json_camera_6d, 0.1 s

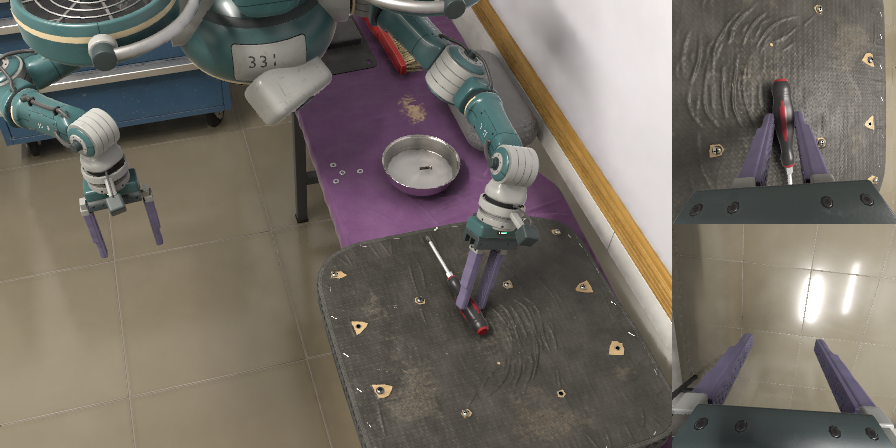R -340 32 1390, 7 72 69, -96 23 -15, 80. L 215 121 1330, -22 91 36, -88 -2 -48, 24. Camera 1170, 1 -66 -75
{"right": {"position": [-0.340, 0.032, 1.390], "rotation": [0.264, 0.649, -0.713, -0.962, 0.231, -0.146], "gripper": 0.080}, "left": {"position": [0.215, 0.121, 1.330], "rotation": [0.423, 0.421, -0.802, -0.880, -0.021, -0.475], "gripper": 0.024}}

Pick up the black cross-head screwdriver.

{"right": {"position": [-0.339, 0.032, 1.390], "rotation": [0.264, 0.649, -0.713, -0.962, 0.231, -0.146], "gripper": 0.080}, "left": {"position": [0.214, 0.122, 1.331], "rotation": [0.377, 0.423, -0.824, -0.923, 0.106, -0.369], "gripper": 0.022}}
